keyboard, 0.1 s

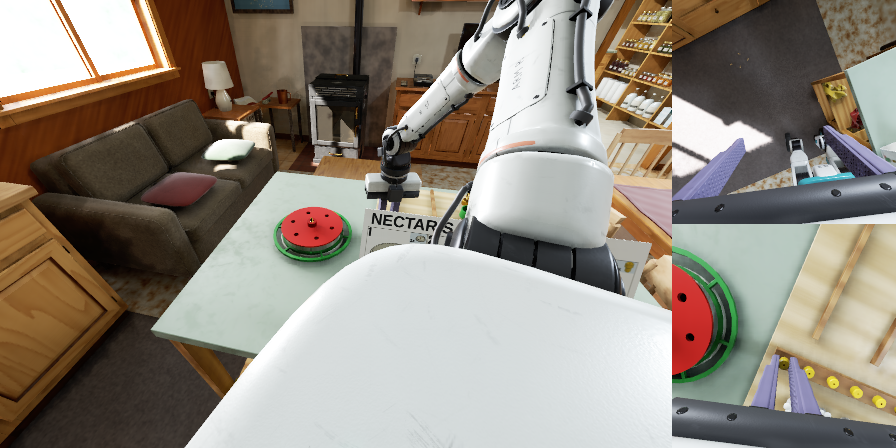R 139 475 547, 0 100 0, 100 0 5, 16. L -431 117 -56, 0 100 0, 47 0 88, 128. Base. Head -62 40. Camera 526, 0 64 77, 100 0 0

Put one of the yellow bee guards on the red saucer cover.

R> r17 x16
